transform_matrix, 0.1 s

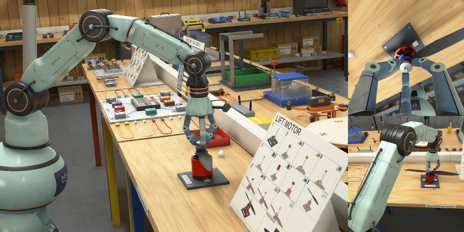R 578 -146 134, -1 0 -100, -79 -62 1, 31, tips 0 -23 146, 20 12 146, -22 12 147. Base. Camera 602 -1868 662, -6 97 -25, 100 5 -6
matrix: 0.619 -0.786 -0.007 0.578 -0.786 -0.619 -0.003 -0.146 -0.002 0.008 -1.000 0.134; gripper: 0.031; thumb: 0.000 -0.023 0.146; index: 0.020 0.012 0.146; middle: -0.022 0.012 0.147
base: 0.000 0.000 0.000

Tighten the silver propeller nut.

matrix: 0.908 -0.418 -0.005 0.577 -0.418 -0.908 -0.001 -0.146 -0.004 0.003 -1.000 0.134; gripper: 0.033; thumb: 0.000 -0.024 0.146; index: 0.021 0.012 0.146; middle: -0.022 0.012 0.146
